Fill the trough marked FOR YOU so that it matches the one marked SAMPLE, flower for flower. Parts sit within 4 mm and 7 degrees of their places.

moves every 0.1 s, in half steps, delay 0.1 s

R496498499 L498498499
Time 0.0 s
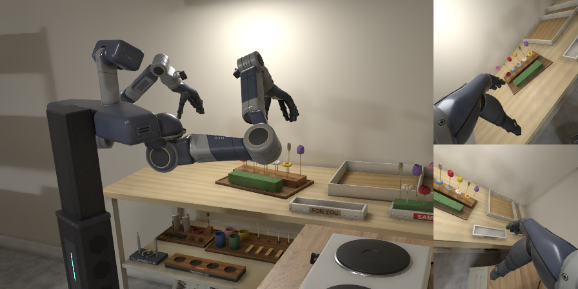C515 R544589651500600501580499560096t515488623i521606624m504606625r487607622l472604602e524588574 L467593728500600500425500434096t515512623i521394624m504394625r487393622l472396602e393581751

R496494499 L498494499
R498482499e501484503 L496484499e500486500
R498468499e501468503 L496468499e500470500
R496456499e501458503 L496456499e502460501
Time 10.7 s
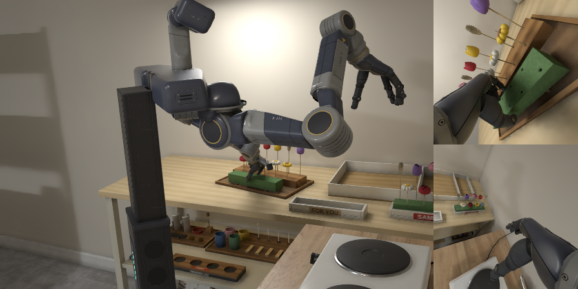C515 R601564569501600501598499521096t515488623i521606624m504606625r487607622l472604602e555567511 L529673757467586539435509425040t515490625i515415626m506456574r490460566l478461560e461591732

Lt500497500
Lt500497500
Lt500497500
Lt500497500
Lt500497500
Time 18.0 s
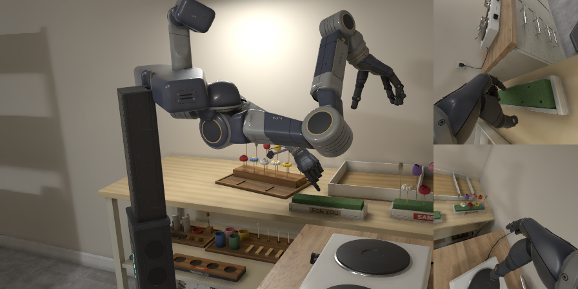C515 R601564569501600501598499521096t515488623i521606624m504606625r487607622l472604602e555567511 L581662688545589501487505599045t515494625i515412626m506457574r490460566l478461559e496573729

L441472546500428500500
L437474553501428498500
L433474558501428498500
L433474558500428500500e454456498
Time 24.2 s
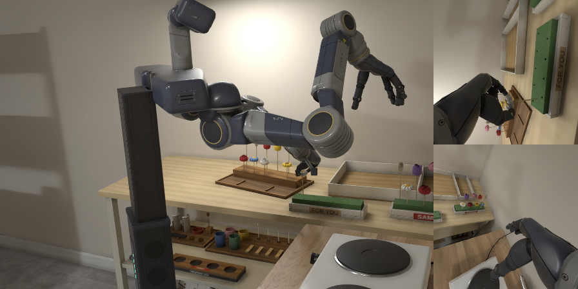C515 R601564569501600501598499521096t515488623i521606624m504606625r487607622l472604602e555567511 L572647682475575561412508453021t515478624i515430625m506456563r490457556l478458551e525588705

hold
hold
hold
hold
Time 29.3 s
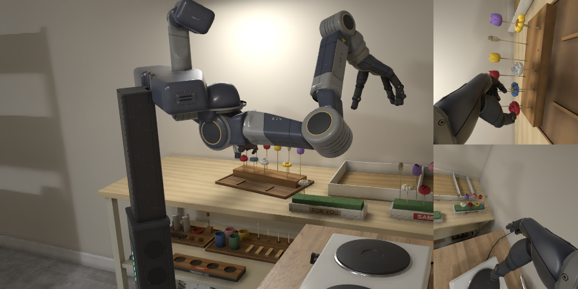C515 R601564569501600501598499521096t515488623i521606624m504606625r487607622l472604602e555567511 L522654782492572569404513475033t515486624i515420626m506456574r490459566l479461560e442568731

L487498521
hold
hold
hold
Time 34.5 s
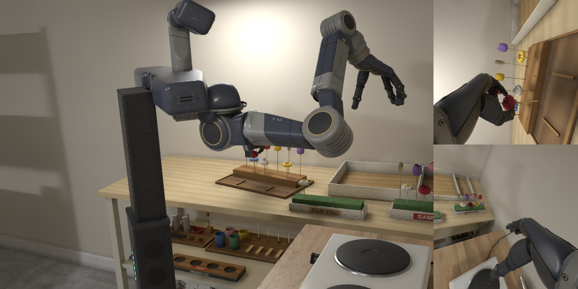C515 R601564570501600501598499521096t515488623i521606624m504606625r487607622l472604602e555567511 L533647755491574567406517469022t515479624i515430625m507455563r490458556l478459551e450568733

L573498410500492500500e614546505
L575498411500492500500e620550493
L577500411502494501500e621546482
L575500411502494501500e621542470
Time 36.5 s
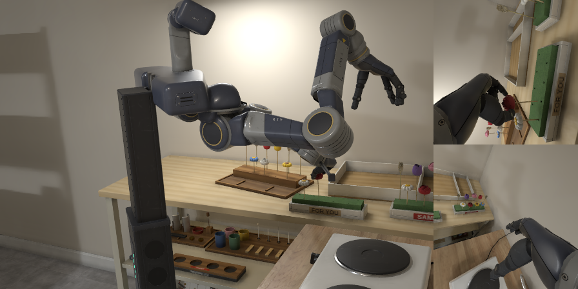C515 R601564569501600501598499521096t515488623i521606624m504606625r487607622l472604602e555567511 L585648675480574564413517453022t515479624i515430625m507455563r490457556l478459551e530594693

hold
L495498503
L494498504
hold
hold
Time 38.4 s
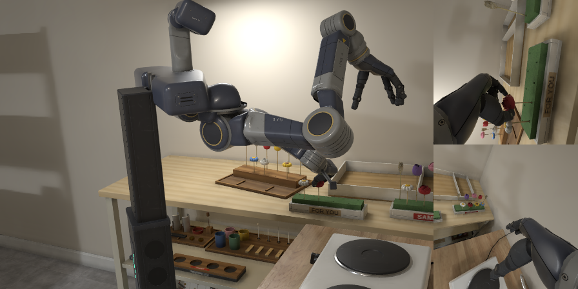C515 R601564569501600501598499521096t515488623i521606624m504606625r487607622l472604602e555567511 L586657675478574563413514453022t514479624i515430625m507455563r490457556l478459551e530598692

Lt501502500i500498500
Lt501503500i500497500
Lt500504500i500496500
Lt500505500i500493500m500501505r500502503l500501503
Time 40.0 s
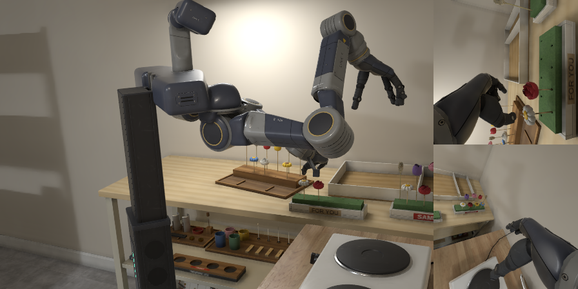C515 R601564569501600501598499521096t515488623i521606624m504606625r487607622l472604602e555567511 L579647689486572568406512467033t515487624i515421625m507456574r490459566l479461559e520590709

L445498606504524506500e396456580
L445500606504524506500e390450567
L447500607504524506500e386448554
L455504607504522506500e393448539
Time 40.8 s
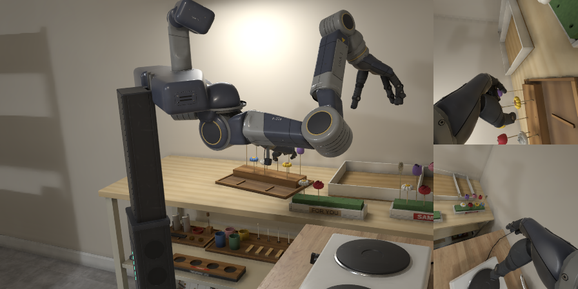C515 R601563569501600501598499521096t515488623i521606624m504606625r487607622l472604602e555567511 L561649737504567574400505500033t515487624i515421625m507456574r490460566l479461559e478571734

L520518536
L510508516
L501500503
hold
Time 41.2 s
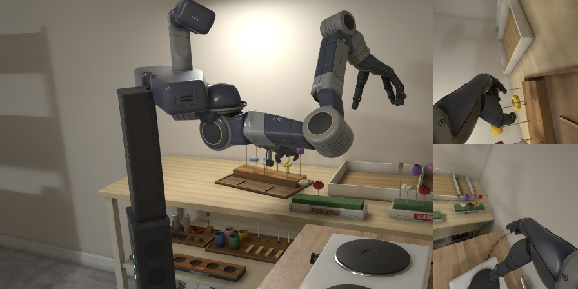C515 R601564569500600501598499521096t515488623i521606624m504606625r487607622l472604602e555567511 L565653746505567574400505502033t515487624i515421625m507456574r490460566l479461559e477573734

hold
hold
hold
L501500498
L501500496
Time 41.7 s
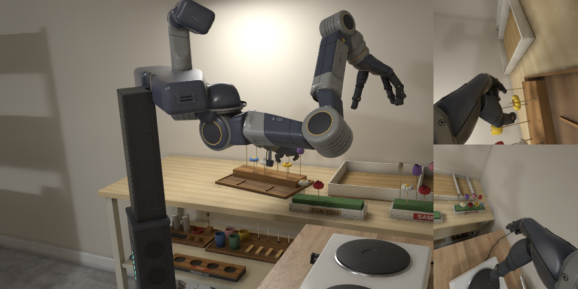C515 R601564569501600501598499521096t515488623i521606624m504606625r487607622l472604602e555567511 L565653746505567574400505502033t515487624i515421625m507456574r490460566l479461559e477573734

hold
hold
hold
L498508506
L498518514
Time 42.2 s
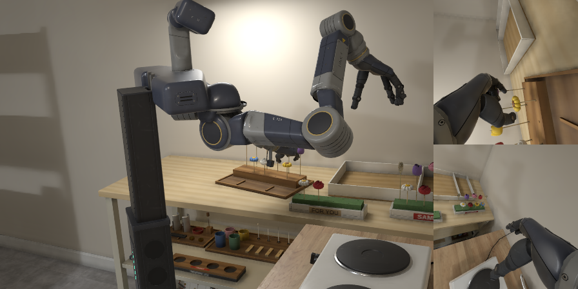C515 R601564569501600501598499521096t515488623i521606624m504606625r487607622l472604602e555567511 L565653745505567574400505502033t515487624i515421625m507456574r490460566l479461559e478573734

L497520516
L498516514
L496514511
L498510508
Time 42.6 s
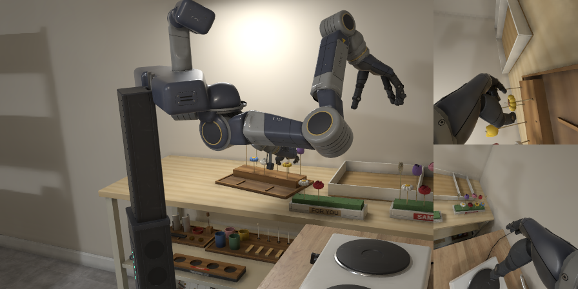C515 R601564569501600501598499521096t515488623i521606624m504606625r487607622l472604602e555567511 L565658749505567574400505502033t515487624i515421625m507456574r490460566l479461559e477576734

L498504506
hold
hold
Lt500496500i500504500
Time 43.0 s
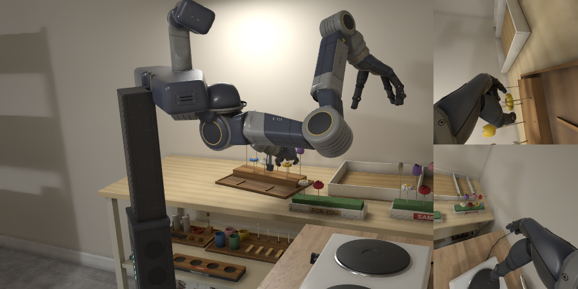C515 R601564569501600501598499521096t515488623i521606624m504606625r487607622l472604602e555567511 L565659750505567574400505502033t515487624i515421625m507456574r490460566l479461559e477578734

L498500499t500495500i500505500
Li500505500
Lt500496500i500505500
Lt500496500i500505500
Lt500496500i500505500
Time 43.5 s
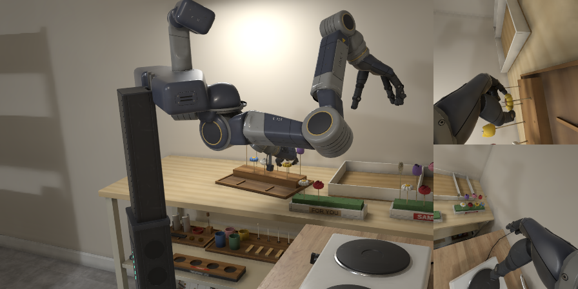C515 R601564569501600501598499521096t515488623i521606624m504606625r487607622l472604602e555567511 L565659750505567574400505502025t515482624i515426625m507456574r490460566l479461559e477578734

Lt500499500i500503500
Lt501497499i501505499r500500499
Lt501492498i501509498m500500497r500500497l500500498
Lt501488498i501511497
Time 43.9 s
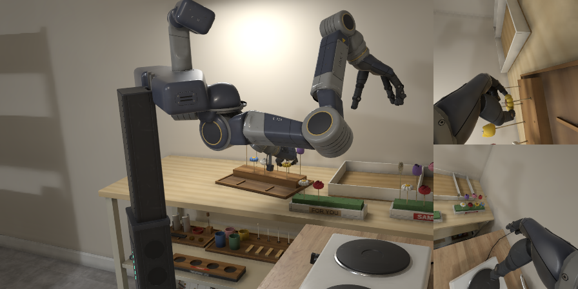C515 R601564569501600501598499521096t515488623i521606624m504606625r487607622l472604602e555567511 L565659750505567574400505502023t515481624i515429625m507456574r490460566l479461559e477578734

Lm500500497r500500497l501500497
Lt500488498i501511498m500500497r500500497
Lm500500497l501499498
Lm500500497r500500497l500500498
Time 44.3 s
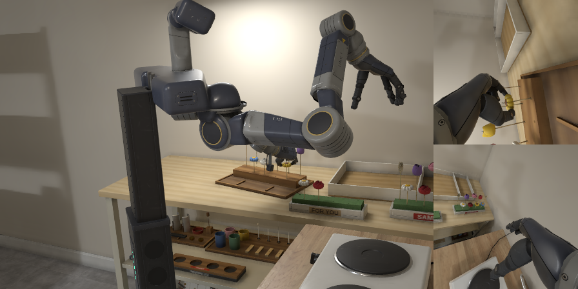C515 R601564569501600501598499521096t515488623i521606624m504606625r487607622l472604602e555567511 L565659750505567574400505502021t515479624i515430625m507456570r490460562l479461556e477578734

hold
Lt501489498m500500497r500499497l500500498
hold
Lm500500497r500499498l500499498
hold
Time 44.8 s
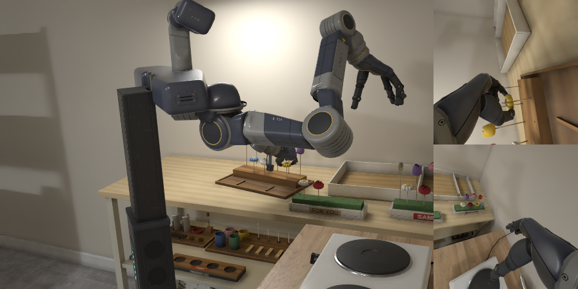C515 R601564569501600501598499521096t515488623i521606624m504606625r487607622l472604602e555567511 L565659750505567574400505502021t515479624i515430625m507456566r490459559l479460553e477578734

L496496499501500498500m500499498r500499498l500499498
L495488496504500495500
L493474496e493488502
L494460498501500496500m500499499r499498499l500499499e499466502
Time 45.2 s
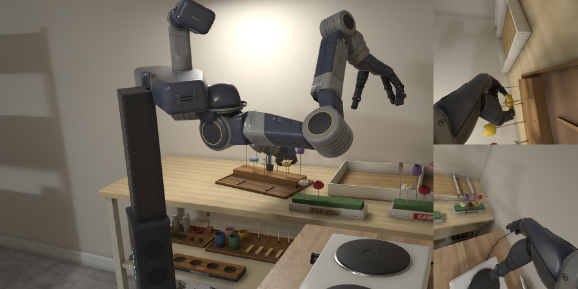C515 R601564569501600501598499521096t515488623i521606624m504606625r487607622l472604602e555567511 L565658750506566575400507502022t515479624i515430625m507456564r490459557l478459551e476578734

L500454494e504464501
L507458485500498500500
L520468464500496500500
L535482436500494500500
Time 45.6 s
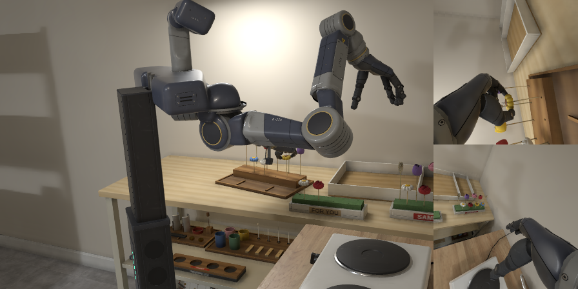C515 R601564569501600501598499521096t515488623i521606624m504606625r487607622l472604602e555568511 L565650748507566575400508502022t515479624i515430625m507455563r490457556l478458551e476571734

L547494414502490501500e586520481
L555498402502490501500e602528470
L556498398500490500500e603532460
L554498398500488500500e602528451
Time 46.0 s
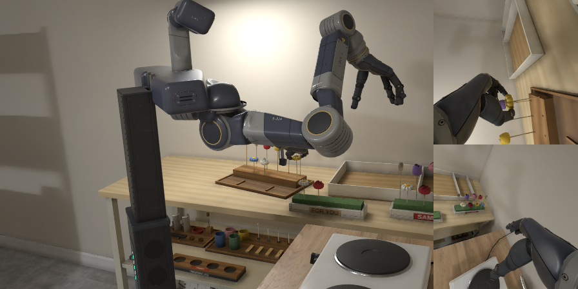C515 R601564569501600501598499521096t515488623i521606624m504606625r487607622l472604602e555567511 L575647731502565576400509496022t515479624i515430625m507455563r490457556l478458551e492574730

L553496400500490500500e599526442
L553496400500490500500e594530431
L553496400500490500500e588528423
L555496400500490500500e582522415
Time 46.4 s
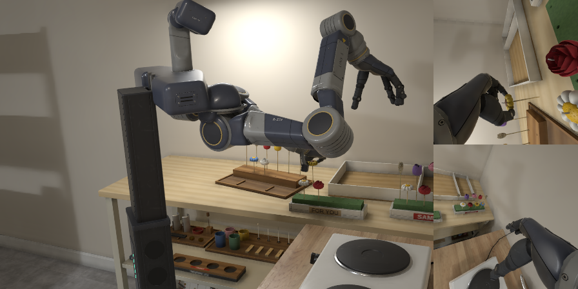C515 R601564569501600501598499521096t515488623i521606624m504606625r487607622l472604602e555567511 L587647708496566575401508487022t515479624i515430625m507455563r490457556l478458551e514581718

L551498401500490500500e574522408
L543498400501492498500e565522403
L523498404501494498500e549516415
L498500415500496500500e532514433
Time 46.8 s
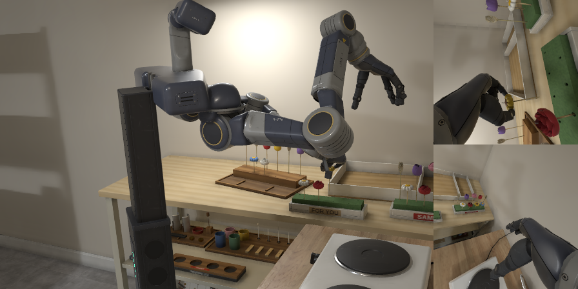C515 R601564569501600501598499521096t515488623i521606624m504606625r487607622l472604602e555567511 L599647686490565575402508480022t515479624i515430625m507455563r490457556l478458551e530586698

L484502432500498500500e520512450
L479502453
L483500474t499489498
hold
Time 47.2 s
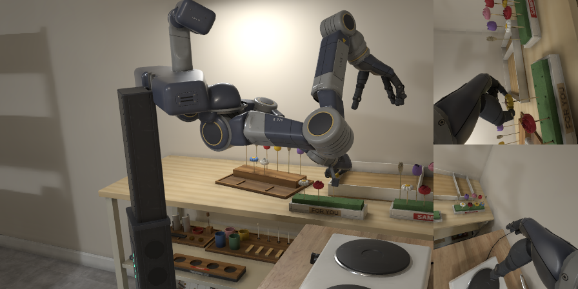C515 R601564569501600501598499521096t515488623i521606624m504606625r487607622l472604602e555567511 L597647670488565575403508477022t515479624i515430625m507455563r490457556l478458551e535588686

hold
L497500501
hold
hold
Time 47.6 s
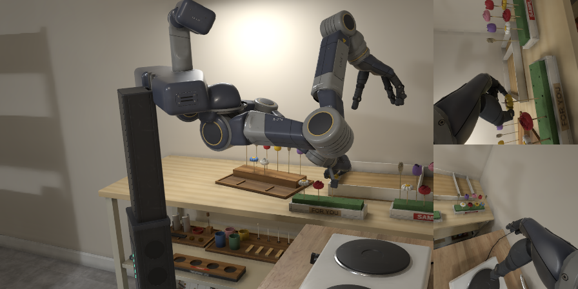C515 R601564569501600501598499521096t515488623i521606624m504606625r487607622l472604602e555567511 L597647668488565575403508478022t513479624i514430625m507455563r490457556l478458551e535588686

hold
L496498505
Lt502489498i502512497
L497498503
hold
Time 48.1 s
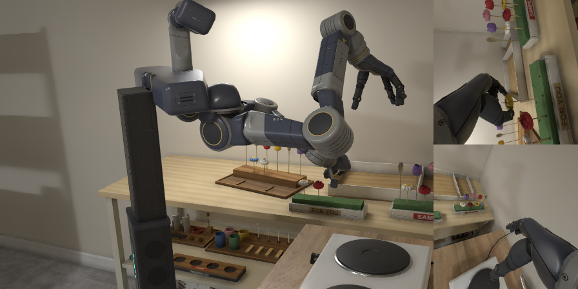C515 R601564569501600501598499521096t515488623i521606624m504606625r487607622l472604602e555567511 L596647669488565575403508478022t513479624i515430625m507455563r490457556l478458551e535588686

hold
L499504497
L501512496499500497500
L501516498
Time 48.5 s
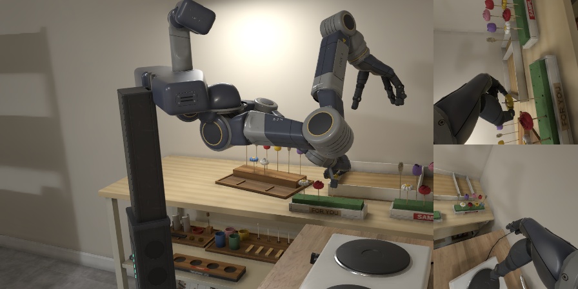C515 R601564569501600501598499521096t515488623i521606624m504606625r487607622l472604602e555567511 L597648668488565575403508478022t514479624i515430625m507455563r490457556l478458551e535589686

L497514501498500499500
L497508501
hold
hold
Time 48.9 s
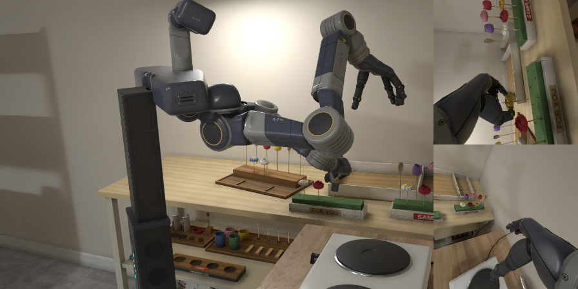C515 R601564569501600501598499521096t515488623i521606624m504606625r487607622l472604602e555567511 L597651668489566574403509477022t514479624i515430625m507455563r490457556l478458551e535590685

hold
L496508505497500497500
L498516508496500494500
L498522506
L497524503t501491499i501508499
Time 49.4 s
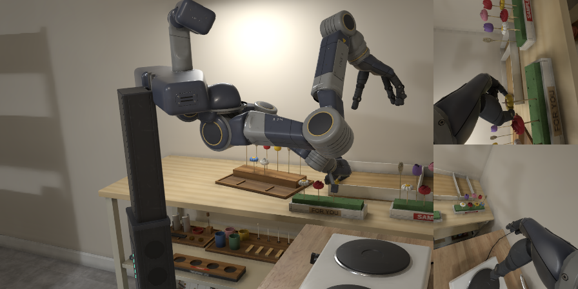C515 R601564569501600501598499521096t515488623i521606624m504606625r487607622l472604602e555567511 L597653669490568573403511477022t514479624i515430625m507455563r490457556l478458551e534592686

L497518501t500497500i500503500
L497512501t500501500i500499500
Lt500502500i500498500
Lt501503500i500497500
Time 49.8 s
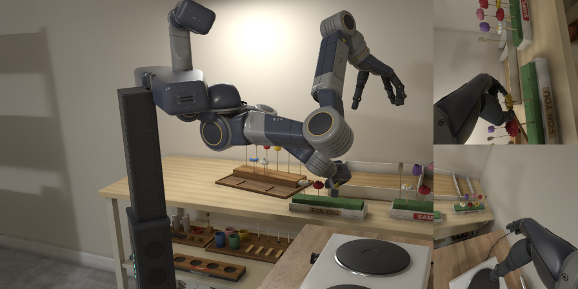C515 R601564569501600501598499521096t515488623i521606624m504606625r487607622l472604602e555567511 L597657669490568573403511477024t513481624i515429626m507455563r490457556l478458551e534594685

Lt501504500i500496500
Lt501506500i500493500m500501505r500502504l501502504
Lt500504500m500502507r500501504l500501503
Lt500502500m500502507r500502507l501502506
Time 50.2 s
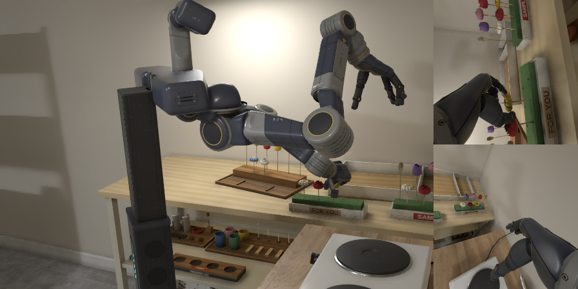C515 R601564569501600501598499521096t515488623i521606624m504606625r487607622l472604602e555567511 L597657669490568573403511477032t515486624i515423626m507455565r490458558l478459552e534594685

L499496497m499500506r500500504l500501503
L500480487m499500505r500500503l500500502e507486490
L499464479r500500502l500500502e510478489
L495458484m500500502r500500502e507480498
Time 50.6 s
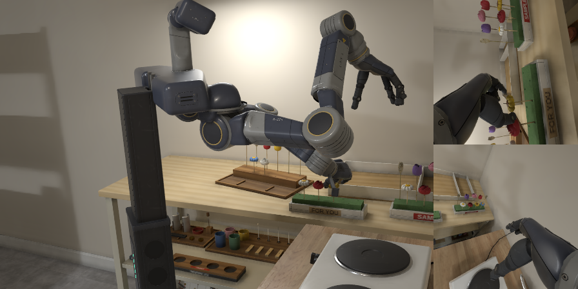C515 R601564569501600501598499521096t515488623i521606624m504606625r487607622l472604602e555567511 L597654667490568573403511477033t514487624i515421626m506456573r490459563l478460556e535593684

L485460501e499482516
L466474541498500499500r500500502l501500501e483484551
L449486580l501500501e465484583
L440492600497500501500r500501501e447486599
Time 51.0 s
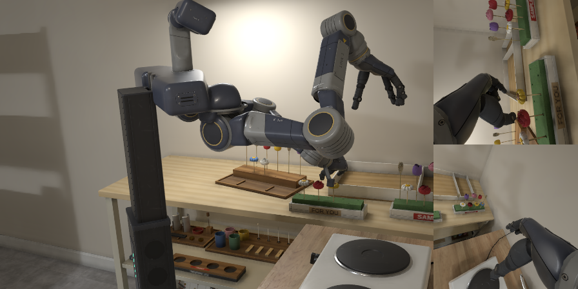C515 R601564569501600501598499521096t515488623i521606624m504606625r487607622l472604602e555567511 L593648671491568572403511477033t514487624i515420626m506456574r490459565l478461558e534589689

L439490604496498501500l500500501e437484597
L438492602496498501500e431480589
L438494600497500501500e422478584
L438496600497500501500e417474576
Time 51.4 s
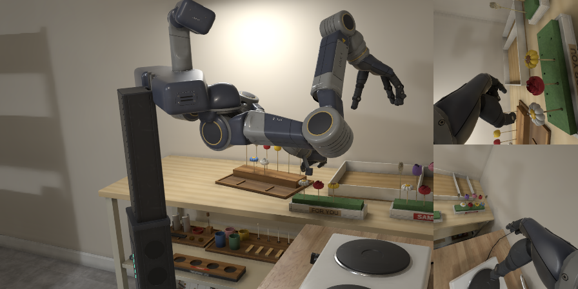C515 R601564569501600501598499521096t515488623i521606624m504606625r487607622l472604602e555567511 L579646694491570570403510477033t514487624i515420626m506456574r490460566l478461559e520585711

L438498600e411474568
L440498602497500501500e406474558
L438498602497500503500e402470548
L438498600497498501500e401470540
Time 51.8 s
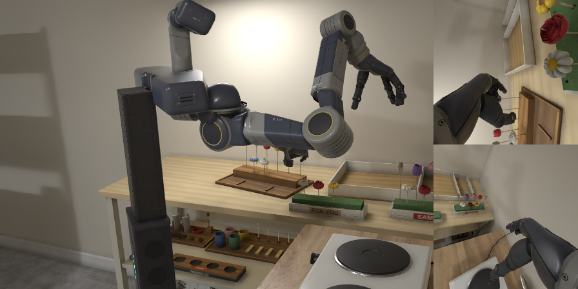C515 R601564569501600501598499521096t515488623i521606624m504606625r487607622l472604602e555568511 L566646717490572569403508477033t514487624i515420626m506456574r490460566l478461559e499579727

L438498600496498501500e400464531
L438498600e401464521
L440498600498500499500e406464512
L438500600497500501500
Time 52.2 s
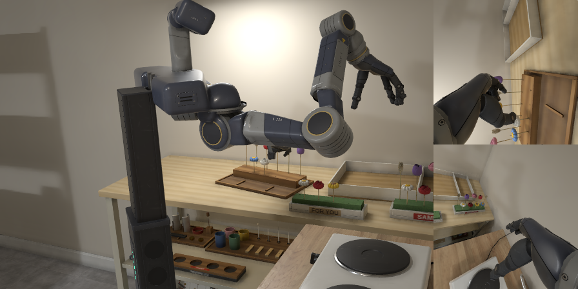C515 R601564569501600501598499521096t515488623i521606624m504606625r487607622l472604602e555567511 L552646739489573567403507476033t514487624i515420626m506456574r490460566l478461559e477571734

L438498600497500501500
L440498600e425474492
L441500597496500499500e440474489
L450510585
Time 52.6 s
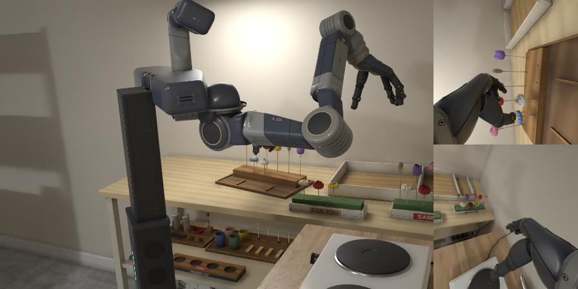C515 R601564569501600501598499521096t515488623i521606624m504606625r487607622l472604602e555568511 L539646762488574566403506476033t514487624i515420626m506456574r490460566l478461559e457564734

L461520567498500499500
L476528543
L489528522
L496516505
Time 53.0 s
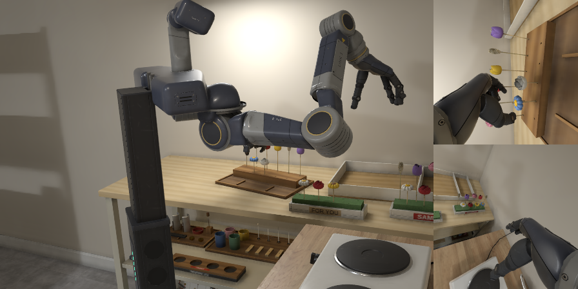C515 R601564569501600501598499521096t515488623i521606624m504606625r487607622l472604602e555567511 L532651775488576564403505476033t514487624i515420626m506456574r490460566l478461560e450565732

L498504499
hold
hold
hold
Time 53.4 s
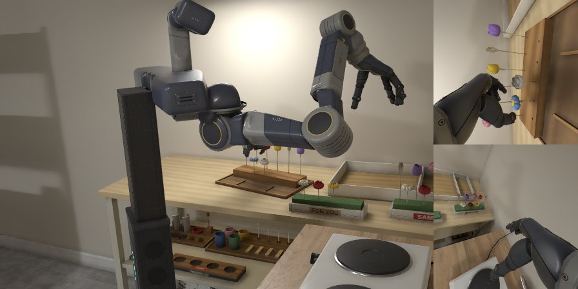C515 R601564569501600501598499521096t515488623i521606624m504606625r487607622l472604602e555567511 L532653776488575565403506476033t514487624i515420626m506456574r490460566l478461560e449568733

hold
L501498498
L501498496
hold
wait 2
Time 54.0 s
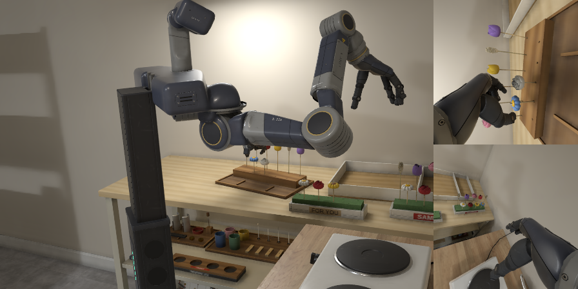C515 R601564569501600501598499521096t515488623i521606624m504606625r487607622l472604602e555567511 L532653776488575565403506476033t514487624i515420626m506456574r490460566l478461560e449568733

L496508505
L496518511
L496522513
L496520511
L498516508
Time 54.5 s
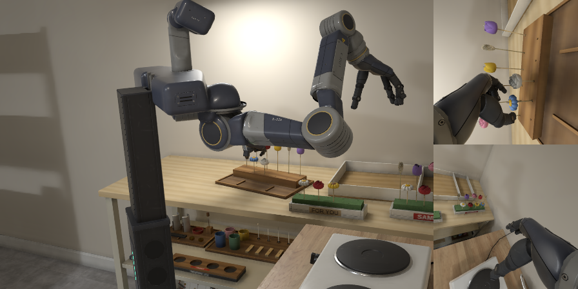C515 R601564569501600501598499521096t515488623i521606624m504606625r487607622l472604602e555567511 L532656778488575565403506476033t514487624i515420626m506456574r490460566l478461560e450571733

L496512505t500496500i500505500
L497506503t500495500
L497502501i500506500
Lt500496500i500506500
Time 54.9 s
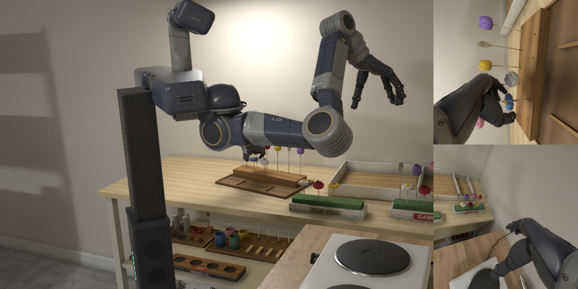C515 R601564569501600501598499521096t515488623i521606624m504606625r487607622l472604602e555567511 L532659780488575565403506476029t515484624i515424626m506456574r490460566l478461560e449574733

Lt500496500i500506500
Lt500496500i500506500
Lt501500500i500502499
Lt501496499i501506498m500500499
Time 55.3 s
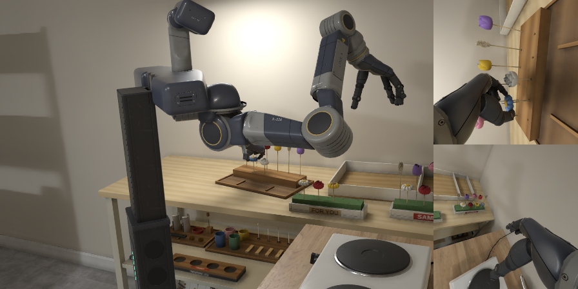C515 R601564569501600501598499521096t515488623i521606624m504606625r487607622l472604602e555567511 L532659780488575565403506476023t515481624i515429626m506456574r490460566l478461560e449574733

Lt501491499i501510498m500500497r500500497l501500497
Lt500489498i501510498
L496488499501500498500t500489498m500500497r500500497e502490501
L494476498501500496500t500488498i501511498m500500497r500500497l501500498
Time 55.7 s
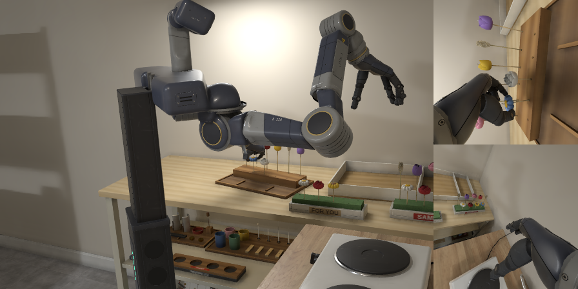C515 R601564569501600501598499521096t515488623i521606624m504606625r487607622l472604602e555567511 L532659780488575565403506476021t515480624i515431625m506456572r490460563l479461557e449574733

L494460498501500496500m500500497l501499498
L493448496m500500497r500500497l500500498
L483454482t501488498m500500497r500499497l500500498
L476466465i501512497m500500497l500500498
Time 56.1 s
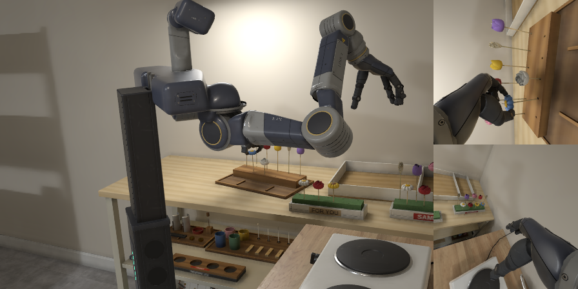C515 R601564569501600501598499521096t515488623i521606624m504606625r487607622l472604602e555567511 L530650779490575565403508476021t515480624i515431626m506456568r490460560l479460555e447568732

L478478445m500500497r500499497l500499498e480478491
L492486426500498500500e490490497
L530494415500496500500m500499498r500499498l500499498e534510511
L569498411500494500500e579524523
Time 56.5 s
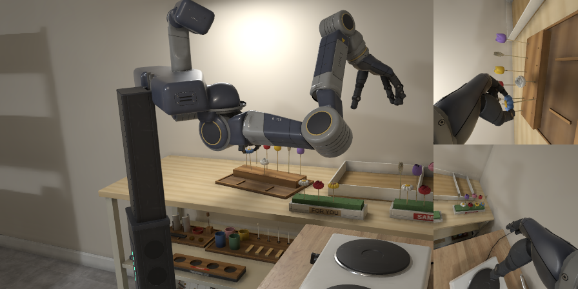C515 R601564569501600501598499521096t515488623i521606624m504606625r487607622l472604602e555567511 L528646765490575565404508475021t515480624i514431625m506456565r490459557l478459552e442563730

L588500411500492500500e601536524
L590502411500492500500m500499499r500499499l500499499e617536517
L586500410500494500500e622534506
L584498409502494501500e621538495
